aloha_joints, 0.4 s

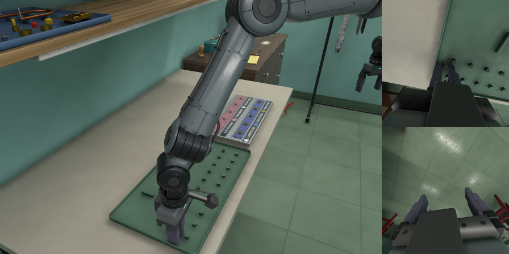R joints 17 1 3 84 -1 -101 -2, 527 -268 75, 0 0 -100, 0 -100 0, 94. L joints -7 90 -99 65 18 24 153, -33 768 22, 0 0 -100, 82 -57 0, 19. Torso joints 510. Base. Camera -502 835 627, 83 -19 -52, -23 -97 -1
[-0.123, 1.575, -1.731, 1.129, 0.310, 0.424, 2.664, 0.20, 0.289, 0.011, 0.051, 1.469, -0.023, -1.758, -0.029, 1.00, 0.510, 0.000, 0.000, 0.000]

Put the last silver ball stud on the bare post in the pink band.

[-0.123, 1.575, -1.731, 1.130, 0.309, 0.423, 2.664, 0.08, 0.289, 0.011, 0.051, 1.469, -0.023, -1.758, -0.029, 1.00, 0.510, 0.000, 0.000, 0.000]
